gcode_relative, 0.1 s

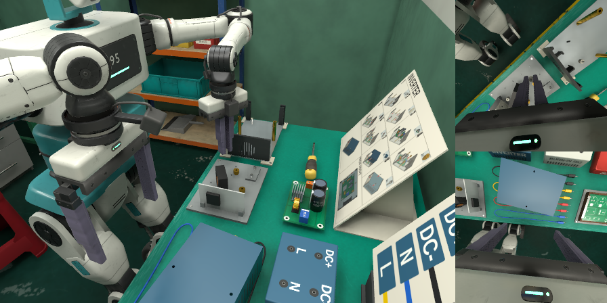R 357 -277 208, 0 0 -100, 0 -100 0, 128. L 356 140 86, 0 0 -100, 51 86 0, 12. Base. Camera 647 -531 579, -32 76 -57, 93 37 -3

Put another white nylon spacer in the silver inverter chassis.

T2 G91 G1 X-0.8 Y21.1 Z7.1 A0.4 B0.1 C3.2 S8.3
